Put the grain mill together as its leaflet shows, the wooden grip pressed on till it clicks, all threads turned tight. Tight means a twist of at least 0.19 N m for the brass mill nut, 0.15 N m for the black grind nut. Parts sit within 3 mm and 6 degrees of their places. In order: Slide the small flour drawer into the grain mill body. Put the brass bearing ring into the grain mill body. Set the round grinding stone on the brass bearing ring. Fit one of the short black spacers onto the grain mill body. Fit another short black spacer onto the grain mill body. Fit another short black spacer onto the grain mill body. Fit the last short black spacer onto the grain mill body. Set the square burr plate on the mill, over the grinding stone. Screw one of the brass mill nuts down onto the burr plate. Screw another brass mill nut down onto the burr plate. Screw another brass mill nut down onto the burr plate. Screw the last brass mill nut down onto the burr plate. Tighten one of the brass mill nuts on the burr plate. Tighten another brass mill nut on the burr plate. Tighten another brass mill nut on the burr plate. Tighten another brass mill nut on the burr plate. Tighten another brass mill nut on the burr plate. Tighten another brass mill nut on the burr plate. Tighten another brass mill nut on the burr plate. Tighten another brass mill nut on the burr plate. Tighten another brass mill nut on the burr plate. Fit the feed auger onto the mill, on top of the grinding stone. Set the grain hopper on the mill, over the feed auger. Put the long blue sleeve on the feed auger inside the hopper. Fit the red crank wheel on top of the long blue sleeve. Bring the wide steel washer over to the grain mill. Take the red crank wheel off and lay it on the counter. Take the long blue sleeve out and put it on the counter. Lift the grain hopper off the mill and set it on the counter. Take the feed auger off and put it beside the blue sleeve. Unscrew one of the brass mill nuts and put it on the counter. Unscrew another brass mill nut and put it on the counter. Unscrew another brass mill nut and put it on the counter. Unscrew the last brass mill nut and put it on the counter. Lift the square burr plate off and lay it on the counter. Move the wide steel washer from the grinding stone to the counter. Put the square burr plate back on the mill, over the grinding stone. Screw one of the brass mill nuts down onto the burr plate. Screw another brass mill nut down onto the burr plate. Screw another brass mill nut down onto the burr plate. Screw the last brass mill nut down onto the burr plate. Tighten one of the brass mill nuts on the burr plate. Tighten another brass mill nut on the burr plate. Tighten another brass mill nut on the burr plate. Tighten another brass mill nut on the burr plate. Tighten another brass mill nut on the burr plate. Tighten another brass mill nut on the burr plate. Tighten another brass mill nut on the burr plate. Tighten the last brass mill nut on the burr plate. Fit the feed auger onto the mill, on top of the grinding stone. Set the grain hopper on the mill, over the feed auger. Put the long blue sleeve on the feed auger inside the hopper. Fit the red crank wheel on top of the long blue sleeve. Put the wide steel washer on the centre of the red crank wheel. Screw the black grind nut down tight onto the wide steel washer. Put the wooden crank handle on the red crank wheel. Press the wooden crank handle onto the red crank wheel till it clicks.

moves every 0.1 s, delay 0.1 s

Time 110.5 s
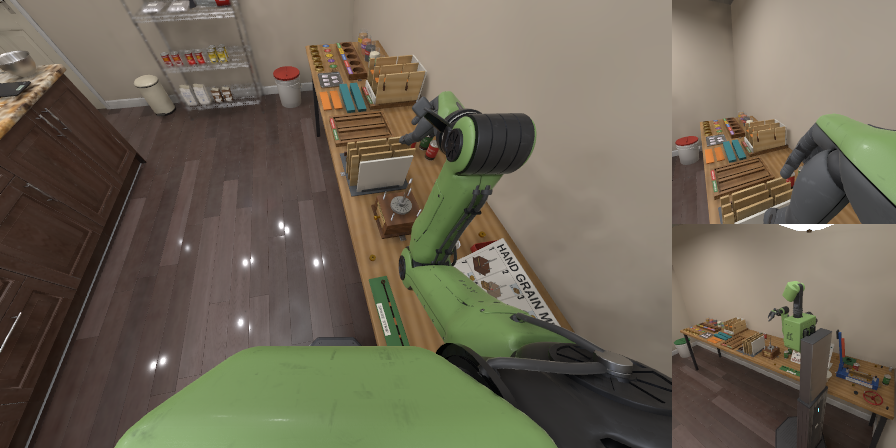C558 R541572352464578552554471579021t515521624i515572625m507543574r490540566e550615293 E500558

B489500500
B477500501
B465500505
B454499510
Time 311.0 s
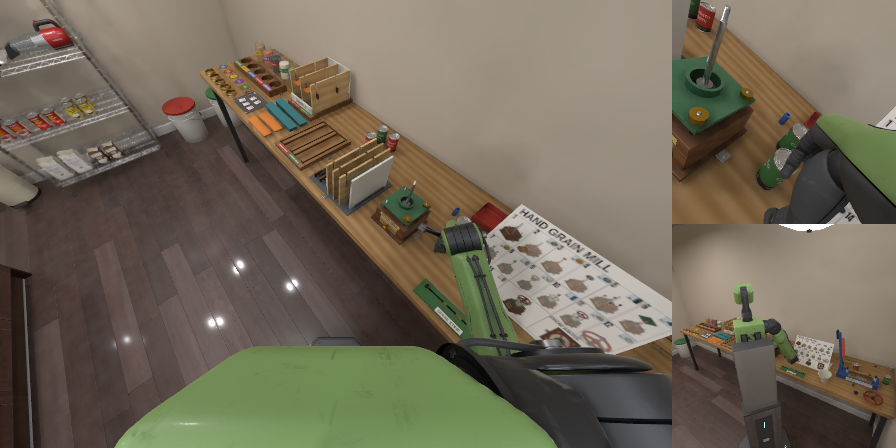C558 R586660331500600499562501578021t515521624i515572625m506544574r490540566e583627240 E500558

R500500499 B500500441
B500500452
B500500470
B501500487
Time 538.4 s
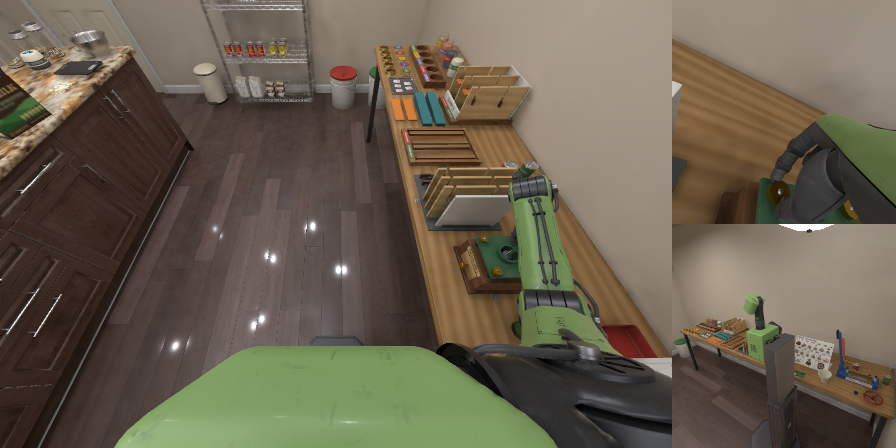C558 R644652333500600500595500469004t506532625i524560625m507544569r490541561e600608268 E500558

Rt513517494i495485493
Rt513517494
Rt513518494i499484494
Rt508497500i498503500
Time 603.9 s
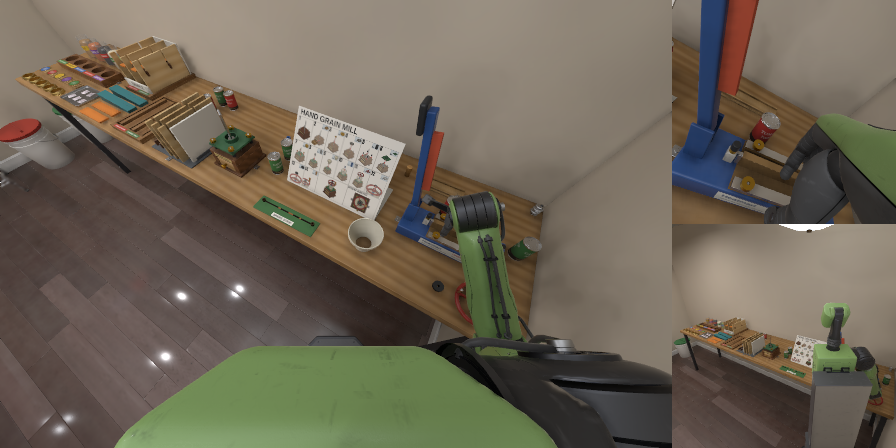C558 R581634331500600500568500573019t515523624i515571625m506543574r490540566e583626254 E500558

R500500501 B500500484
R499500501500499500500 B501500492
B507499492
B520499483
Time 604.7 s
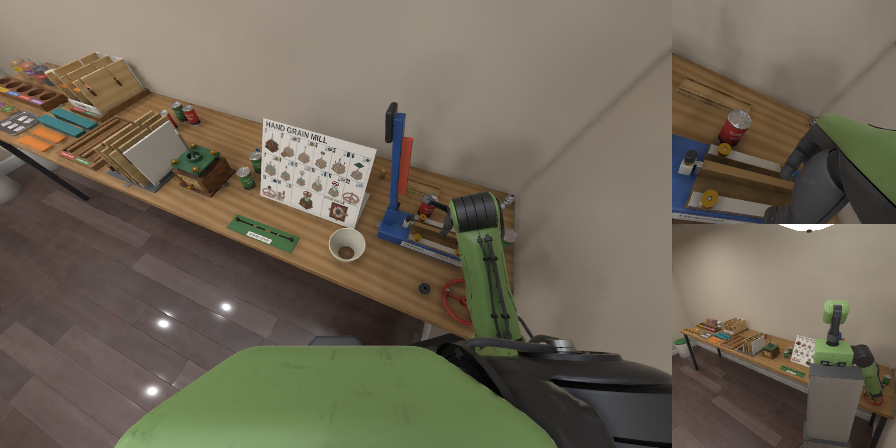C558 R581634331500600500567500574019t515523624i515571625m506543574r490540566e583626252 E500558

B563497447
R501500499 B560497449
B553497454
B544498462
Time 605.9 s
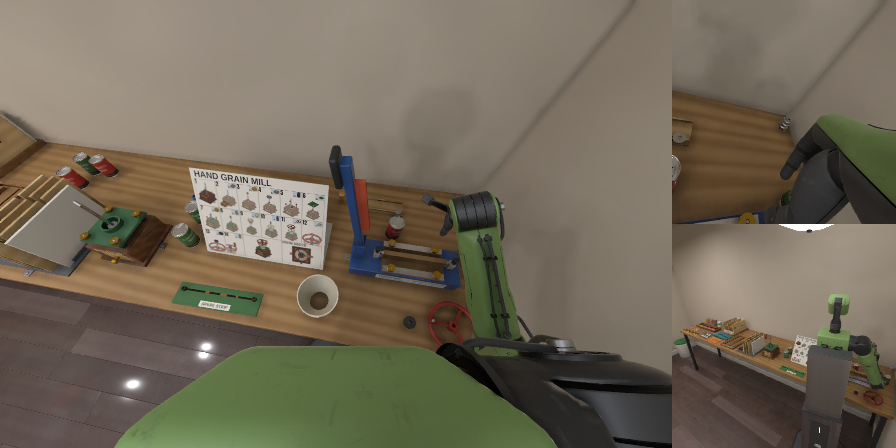C558 R581634332500600500567500574019t515523624i515571625m506543574r490540566e583626253 E500558

hold
hold
R508502514499498498500t500494500i500507500 B500500500
R517506529498496496500
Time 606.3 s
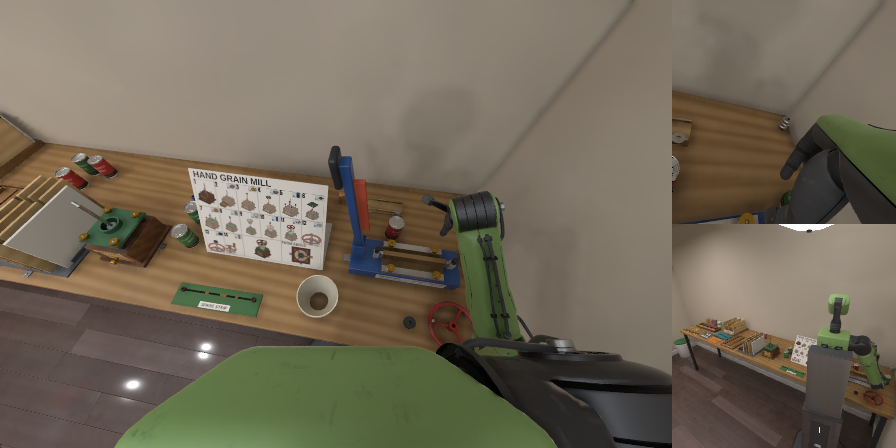C558 R582634334501600500567500575021t515522624i515572625m506543574r490540566e583625255 E500558

R524508540498494495500
R527508542498493494500
R529507542498493494500t500499500
R531506540498493494500
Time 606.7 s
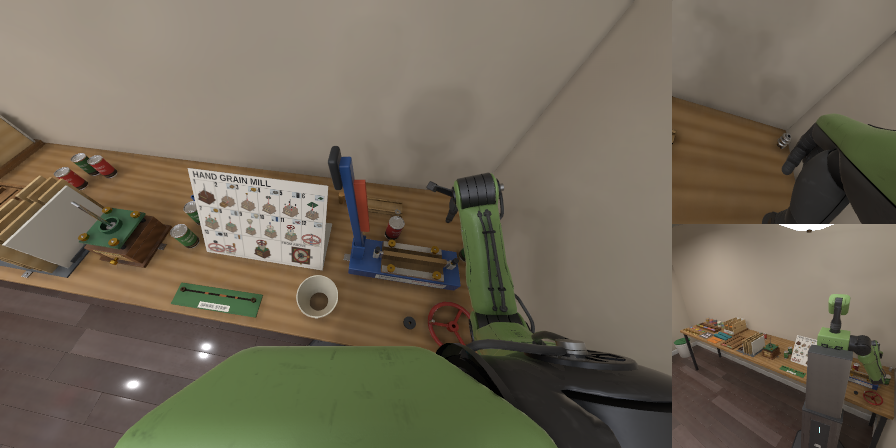C558 R593638350509600496559498580028t515517624i515577625m506543574r490540566e583622265 E500558

R533505539498493494500
R535505539497493494500
R536505538497492493500
R537505536497491493500
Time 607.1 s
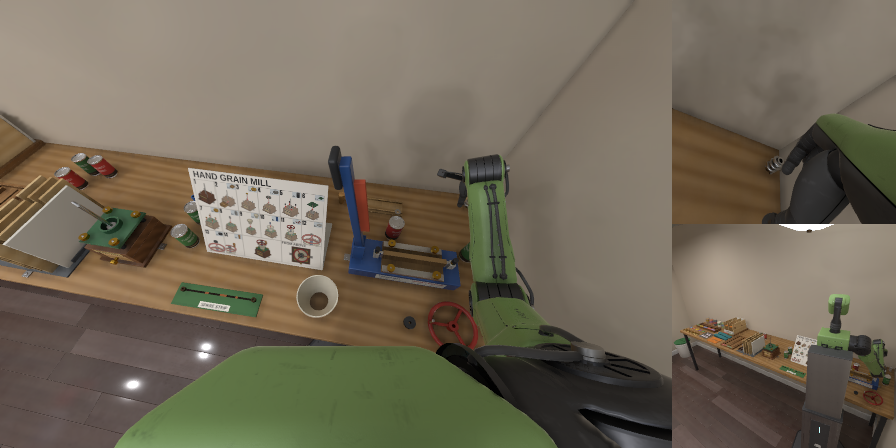C558 R605640365516598493552497585029t515517624i515578625m506543574r490540566e584617275 E500558

R539505534497491493500
R540504532497491493500
R540504529496490493500
R538504526496490493500
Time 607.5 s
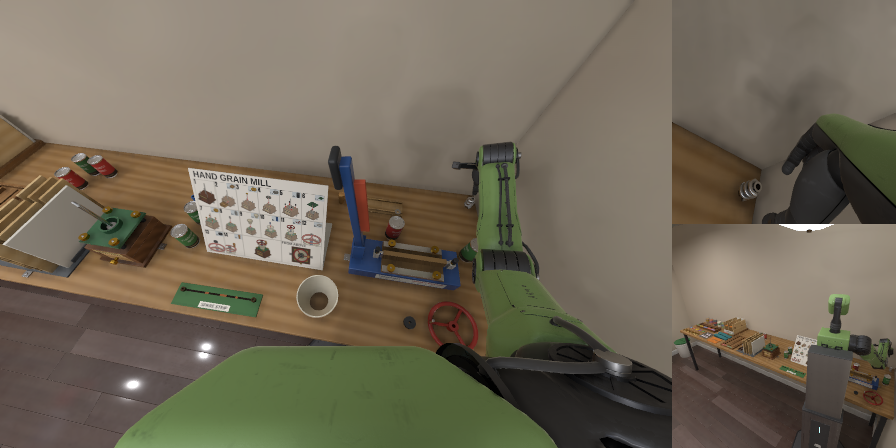C558 R621642379527596490540498592029t515517624i515578625m506543574r490540566e584607288 E500558

R532503520497490494500
R525502513497492495500
R514501506499495497500
hold
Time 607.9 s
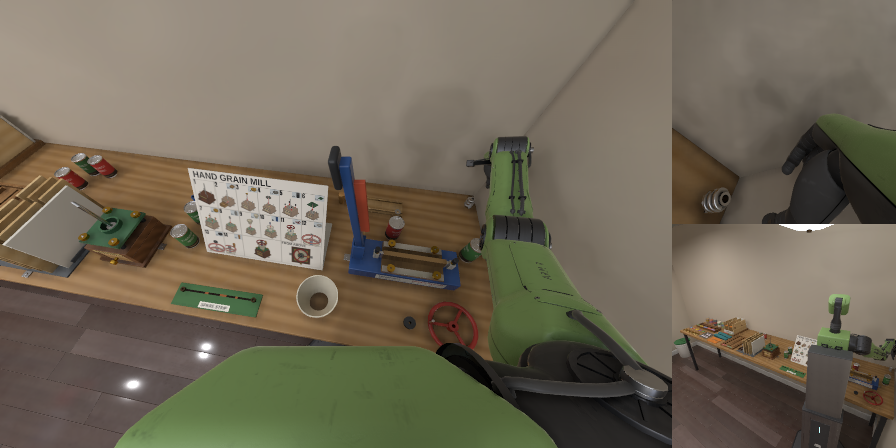C558 R634643386535593489528501596029t515517624i515578625m506543574r490540566e585594299 E500558

hold
hold
R500502500500500500500
R500508500e500508500
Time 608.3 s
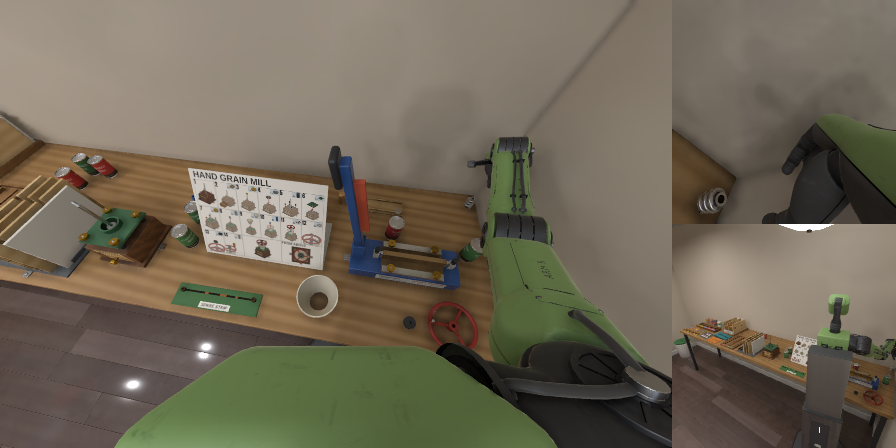C558 R634643386536593490528500596029t515517624i515578625m506543574r490540566e585593300 E500558

R500517500e500517500
R500525500e500523500
R500527500e499523500
R499524500e500522500
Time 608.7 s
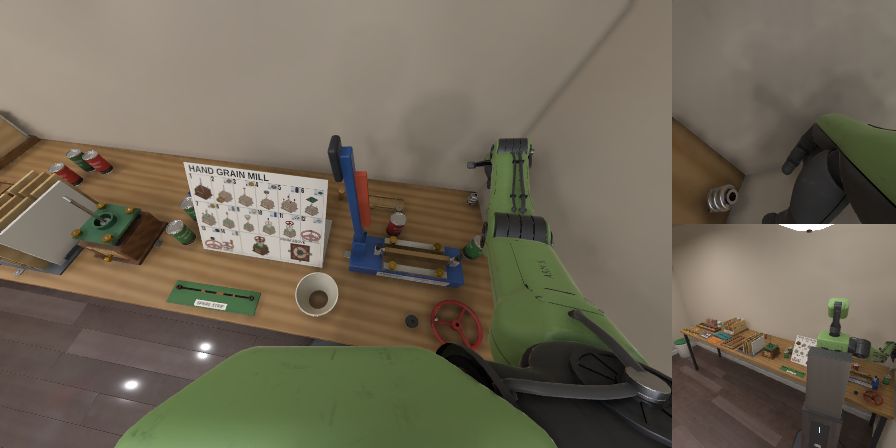C558 R634645386536593490528500596029t515517624i515578625m506543574r490540566e585592300 E500558

R499521500e500521500
R500519500e500521500
R500515500e501521500
Re501513500
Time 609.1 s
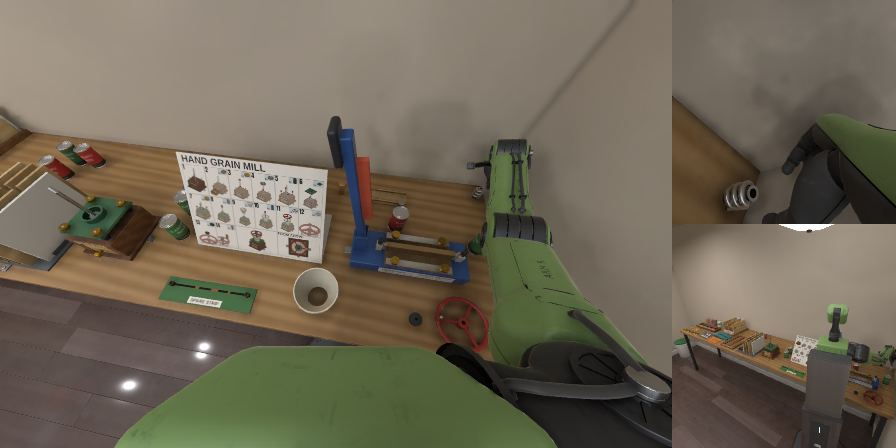C558 R634644386536593490528500596029t515517624i515578625m506543574r490540566e585593300 E500558

hold
hold
hold
hold
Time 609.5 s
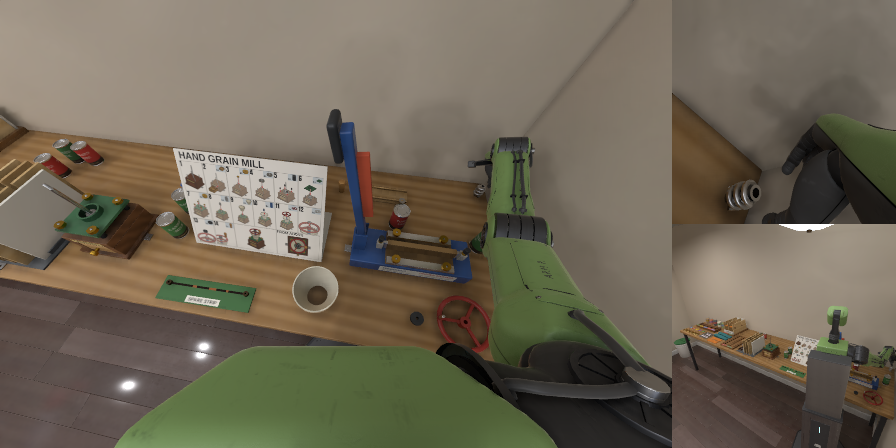C558 R634643386536593490528500596029t515517624i515578625m506543574r490540566e586593300 E500558

R500500501
R500496500e500496500
R499489500e500491500
R500482499e500484500
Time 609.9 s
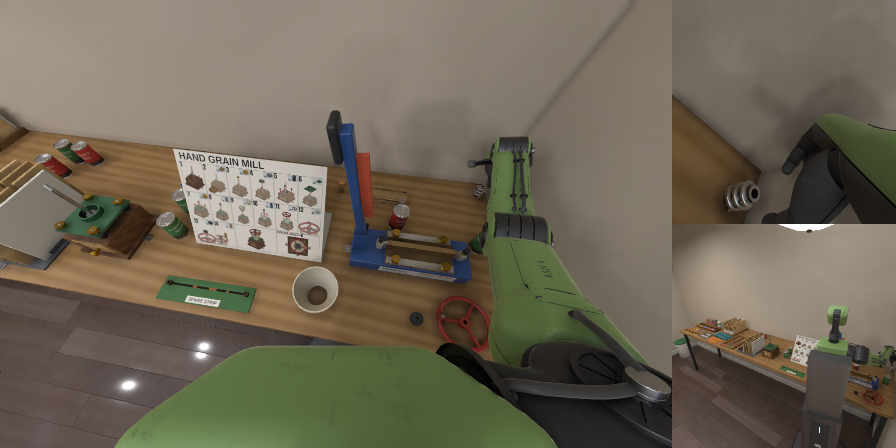C558 R634643386536593490528500596029t515517624i515578625m506543574r490540566e585594300 E500558

R500477500e500479500
R500472500e501478500
R499475500e500479500
R500478499e500479500
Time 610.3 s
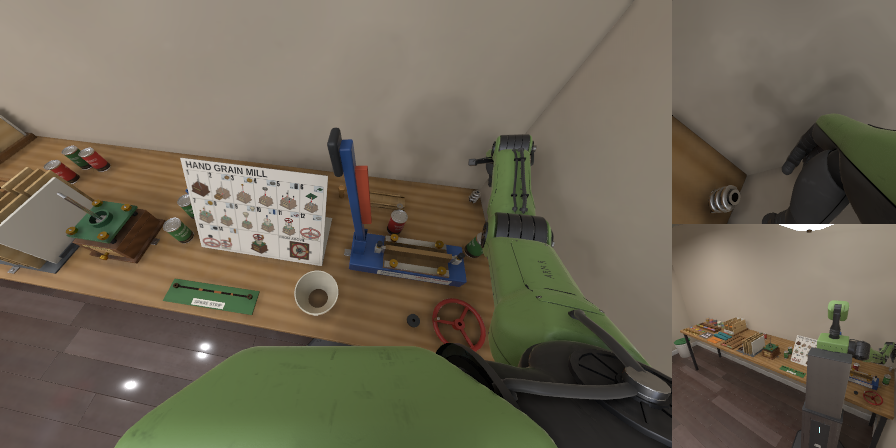C558 R634641387536593490528500596029t515517624i515578625m506543574r490540566e586594300 E500558

R500479499e500478500
R500478500e500478500
R500478500e500479500
R500480500e500479500
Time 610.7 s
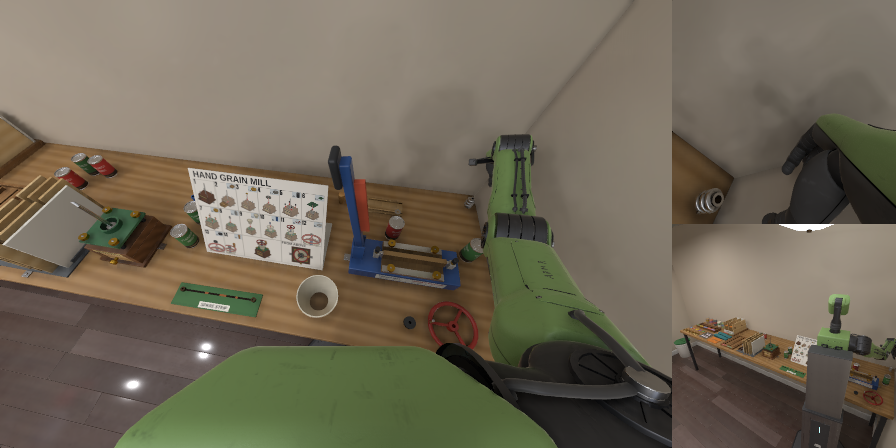C558 R634642387536593490528500596029t515517624i515578625m506543574r490540566e586594300 E500558

R500478500e500479500
R500479500e500479500
R500479499e500480500
R500481499e500479500
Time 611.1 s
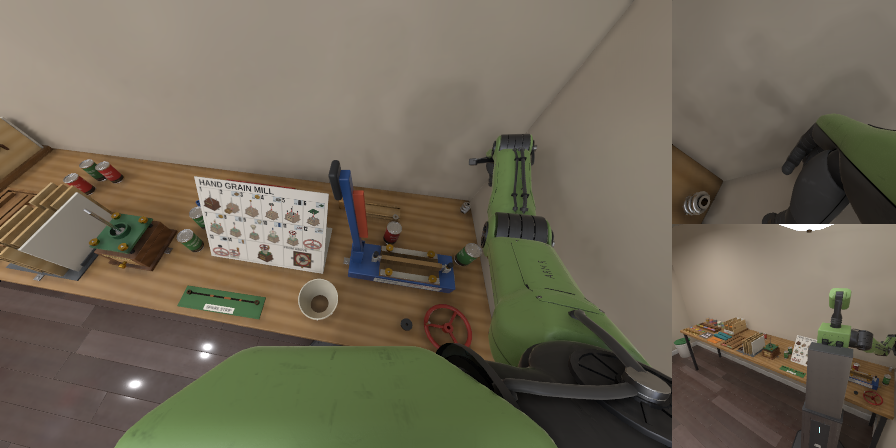C558 R634642387536593490528500596029t515517624i515578625m506543574r490540566e586594300 E500558

R500485500e499479500
R499492500e499487500
hold
hold
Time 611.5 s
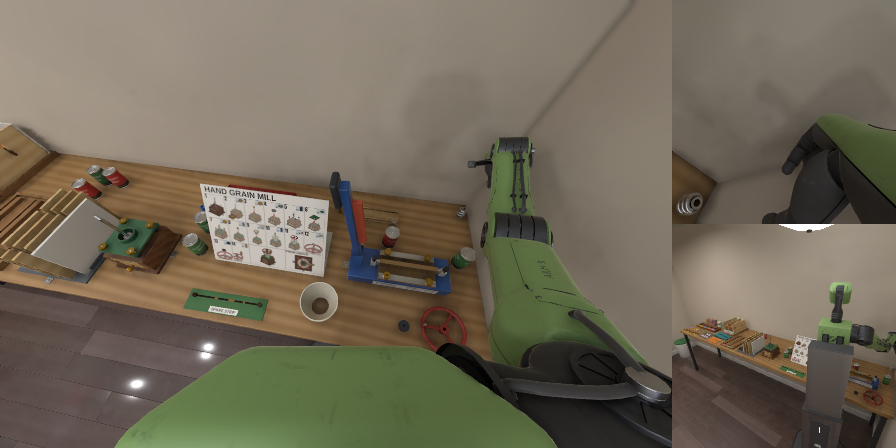C558 R634644386536593490528500596029t515517624i515578625m506543574r490540566e586593300 E500558

hold
hold
R500496500
R500483500500501500500
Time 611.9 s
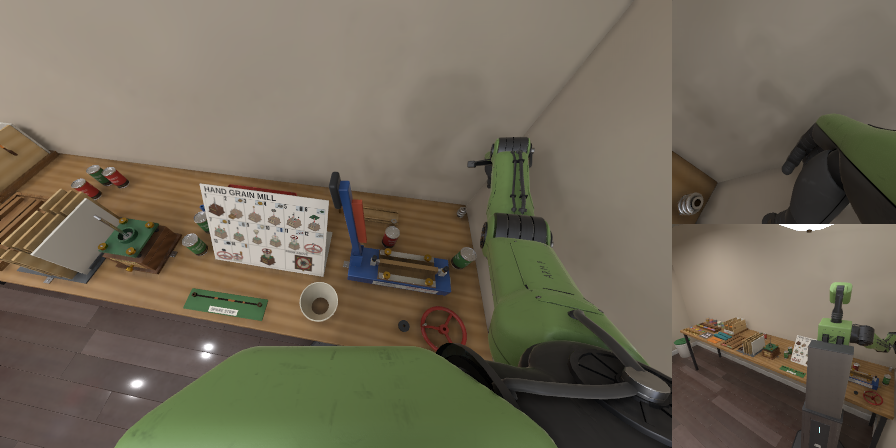C558 R634644386536593490528500596029t515517624i515578625m506543574r490540566e585593300 E500558

R500467500500502500500
R500455500500503500500
R499450500
R499447500
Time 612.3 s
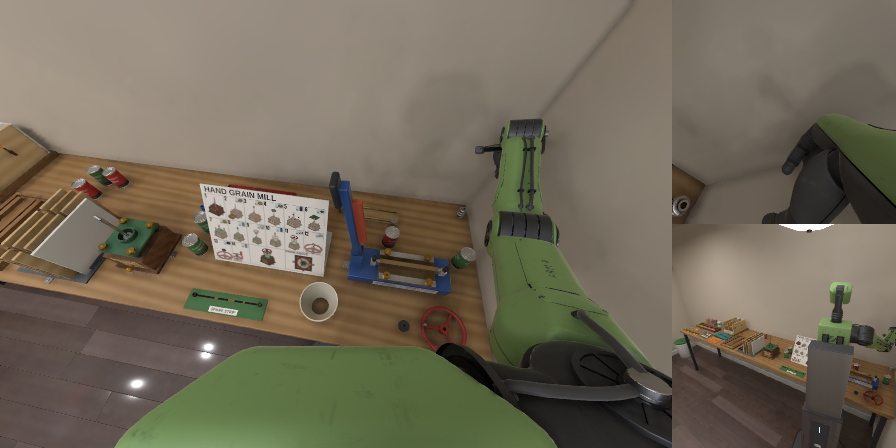C558 R634629387536593489531500595029t515517624i515578625m506543574r490540566e587592300 E500558

R499447500500501500500
R498448501501500500500
R495448502501499500500
R490448503502497500500
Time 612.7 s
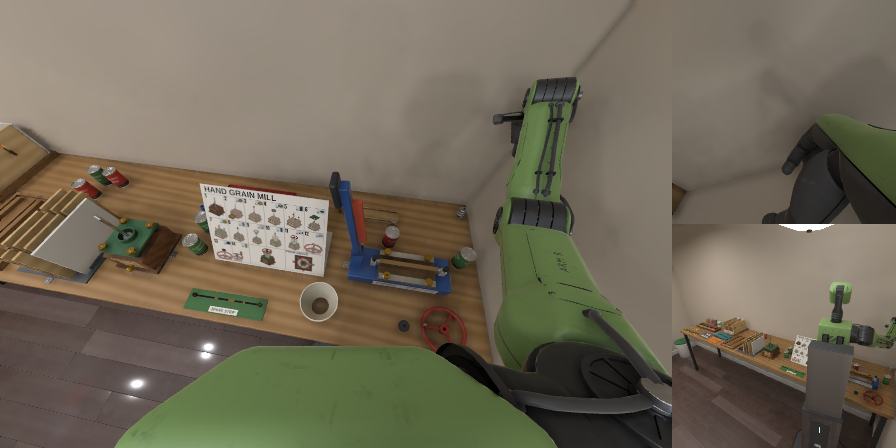C558 R633607387536593489531499595029t515517624i515578625m506543574r490540566e588586302 E500558

R486449503502496499500
R484450501503496499500
R484450500503496499500
R485450498503496499500
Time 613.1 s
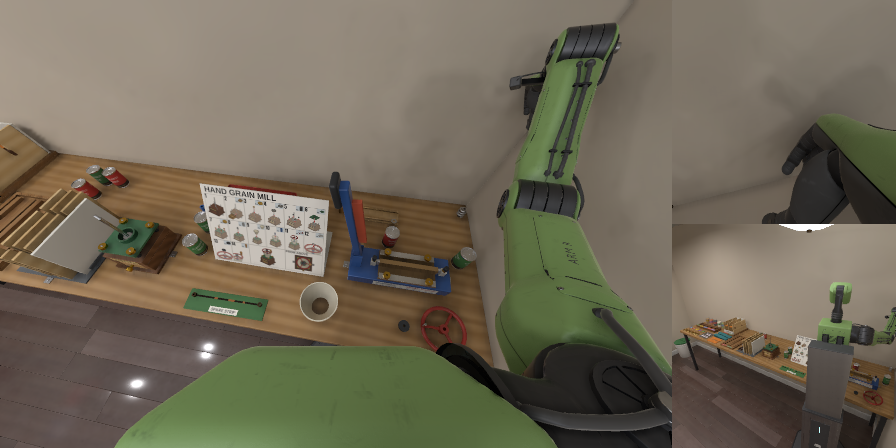C558 R628586388537593495526495596029t515517624i515578625m506543574r490540566e588579306 E500558

R485450496503496499500
R484451493504496499500
R483451491504496499500
R483452489504496499500
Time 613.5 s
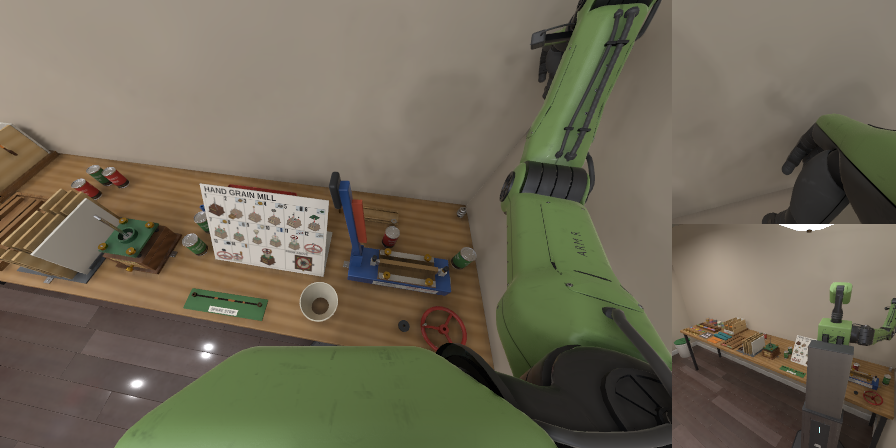C558 R621565386539592502520489597029t515517624i515578625m506543574r490540566e586572310 E500558

R483452487503496498500
R483453484503496498500
R484453482504496498500
R483455479504496498500
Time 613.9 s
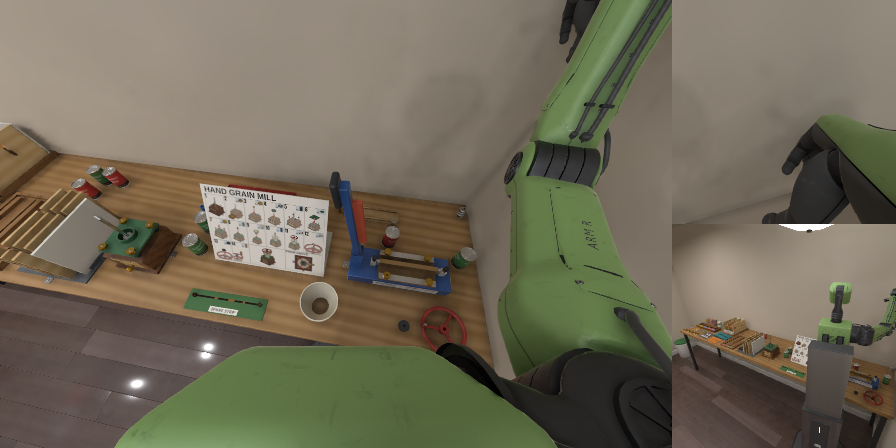C558 R614542380541591511513483598029t515517624i515578625m506543574r490540566e584562313 E500558

R483456478503496498500
R484461478503496498500
R487468480503497498500
R493482488
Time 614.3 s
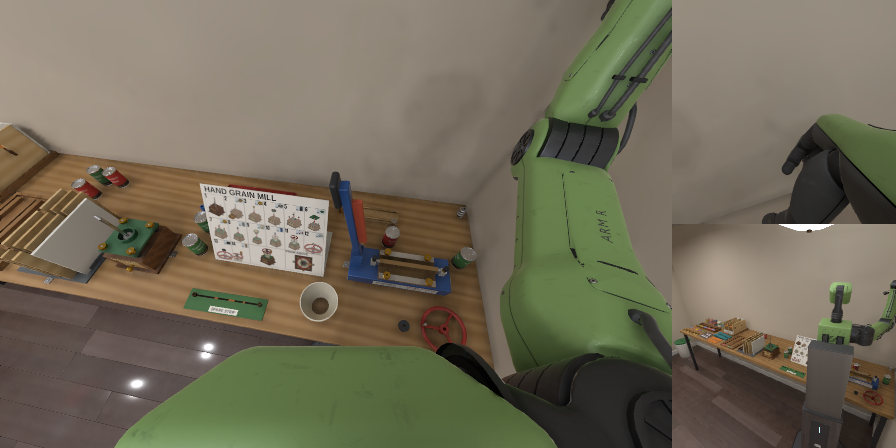C558 R608527372543589517507478597029t515517624i515578625m506543574r490540566e583556314 E500558

R498494496
hold
R501500501500500500500
hold
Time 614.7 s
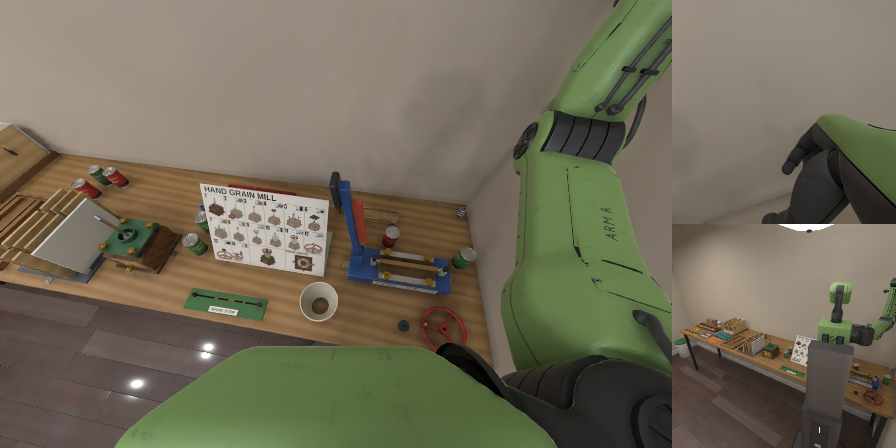C558 R607524370543588518506477597029t515517624i515578625m506543574r490540566e582554314 E500558

hold
hold
hold
R500500500
hold
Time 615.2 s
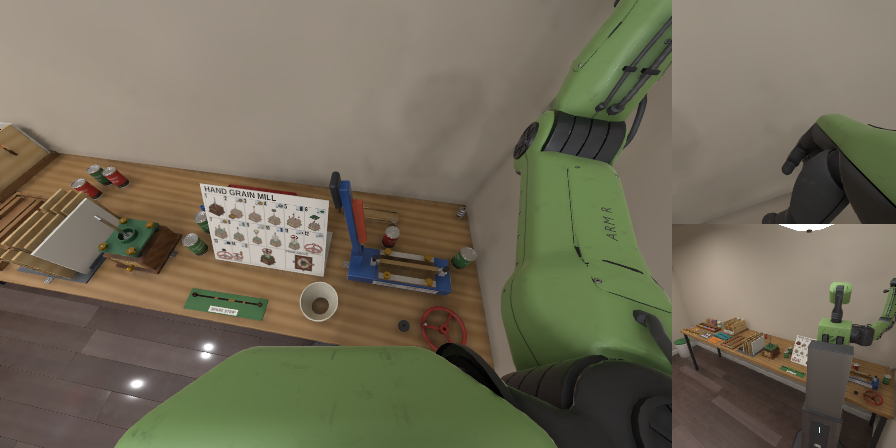C558 R607524370543588518506477597029t515517624i515578625m506543574r490540566e582554315 E500558

hold
B500500502
B500500508
B500500516
B500500525
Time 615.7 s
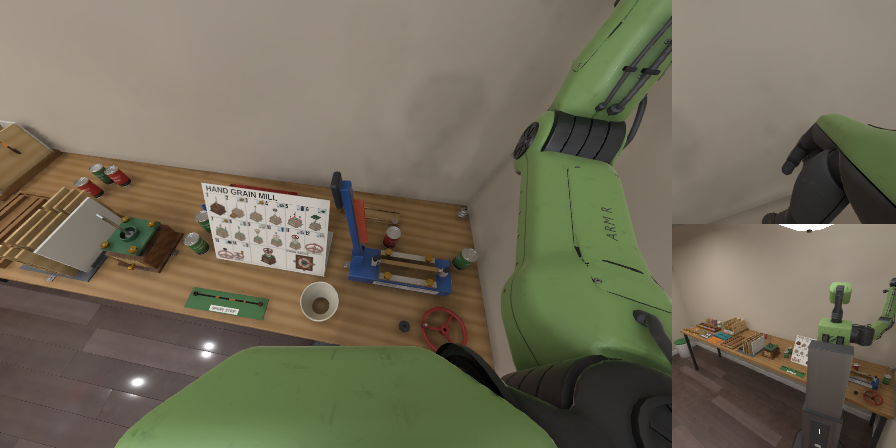C558 R607524370543588518506477597029t515517624i515578625m506543574r490540566e583554314 E500558

R497500501 B500500534
R497500501 B500500542
B500500549
B500500555
